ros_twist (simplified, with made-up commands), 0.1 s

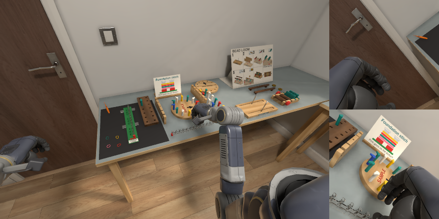R 530 -333 105, 26 -1 -97, 97 -3 26, 22, tips 15 28 124, 21 65 125, 4 65 126, -12 66 121, -27 68 109. L 489 286 171, 34 0 -94, -94 0 -34, 21, tips 15 -29 124, 21 -65 126, 4 -65 126, -12 -65 122, -27 -67 109. Base. Camera 113 -27 597, 72 -24 -65, -32 -95 0

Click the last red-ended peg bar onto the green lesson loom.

right_twist: {linear: {x: -0.003, y: 0.003, z: -0.008}, angular: {x: 0.02, y: 0.00, z: -0.04}}
right_gripper: {position: 0.022}
right_thumb: {thumb_x: 0.000, thumb_y: 0.000, thumb_z: 0.000}
right_index: {index_x: 0.000, index_y: 0.000, index_z: 0.000}
right_middle: {middle_x: 0.000, middle_y: 0.000, middle_z: 0.000}
right_ring: {ring_x: 0.000, ring_y: 0.000, ring_z: 0.000}
right_little: {little_x: 0.000, little_y: 0.000, little_z: 0.000}
left_twist: {linear: {x: 0.000, y: 0.000, z: 0.000}, angular: {x: 0.00, y: 0.00, z: 0.00}}
left_gripper: {position: 0.021}
left_thumb: {thumb_x: 0.000, thumb_y: 0.000, thumb_z: 0.000}
left_index: {index_x: 0.000, index_y: 0.000, index_z: 0.000}
left_middle: {middle_x: 0.000, middle_y: 0.000, middle_z: 0.000}
left_ring: {ring_x: 0.000, ring_y: 0.000, ring_z: 0.000}
left_little: {little_x: 0.000, little_y: 0.000, little_z: 0.000}
cmd_vel: {linear: {x: 0.000, y: 0.000}, angular: {z: 0.00}}
